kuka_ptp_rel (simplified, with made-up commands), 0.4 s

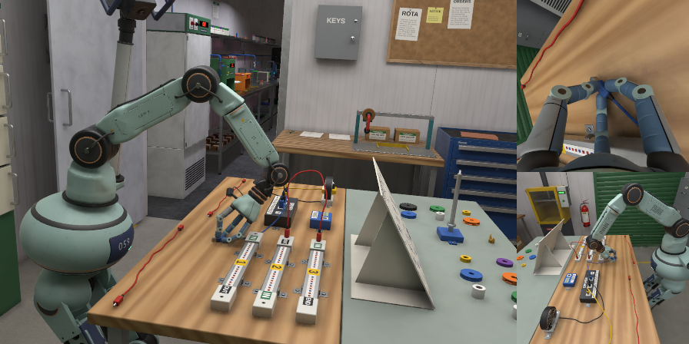R joints -12 44 92 -15 75 -11, 377 23 15, -55 -35 -76, 64 41 -65, 11, tips 0 -14 146, 13 4 145, -13 4 145. Torso joints 276. Base. Camera 754 -1245 561, -21 95 -25, 97 23 5

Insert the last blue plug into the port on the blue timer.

PTP_REL {A1 0.28, A2 -8.53, A3 3.24, A4 1.38, A5 0.82, A6 0.33}
GRIP(0.0)
